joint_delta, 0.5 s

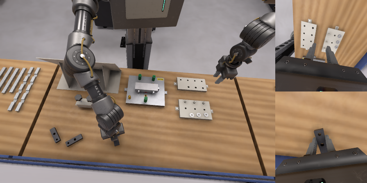R joints 80 11 -121 48 -59 13 -57, 634 -221 43, 0 0 -100, -18 98 0, 28. L joints 111 53 -123 123 -70 3 56, 431 359 227, 0 0 -100, 98 -18 0, 34. Torso joints 881. Base. Camera 811 -139 857, -47 8 -88, 11 99 3

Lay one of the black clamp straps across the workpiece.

R551554589833424362793472 L501500500501499501501500 T499 B500500500
